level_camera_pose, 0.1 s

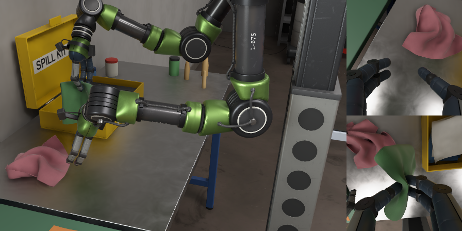R -265 483 1213, 0 100 0, 28 0 96, 2, tips 0 -10 145, 12 9 146, -12 8 146. L -246 590 988, -41 91 12, -12 -18 98, 46, tips 0 32 145, 12 -31 147, -12 -31 147. Base. Camera 713, 2 43 90, 100 -4 0
R434621553500600500528500596002t500500500i500500500m500500500 L438647497459591512488482598046t500500500i500500500m500500500 B500500500

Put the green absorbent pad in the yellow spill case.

R434626553500600500528500596000t500524487i500481491m500480491 L438653497459591512488482598046i500499500
